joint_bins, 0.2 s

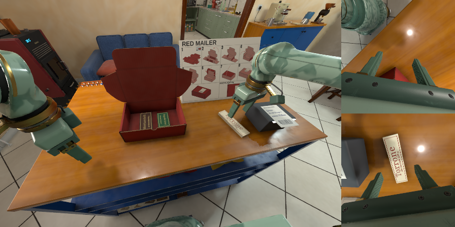R joints 116 67 -102 111 129 -106 61, 468 -341 81, 1 1 -100, -27 96 1, 73. L joints 109 57 -81 136 145 -120 71, 362 210 131, -1 -1 -100, 76 65 -1, 70. Torso joints 247. Base. Head -9 47. Camera 184 -12 421, 68 -10 -73, -15 -99 0

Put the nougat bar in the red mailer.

128 128 128 128 128 127 127 170 128 128 128 128 128 128 128 163 128 128 128 128 128 128
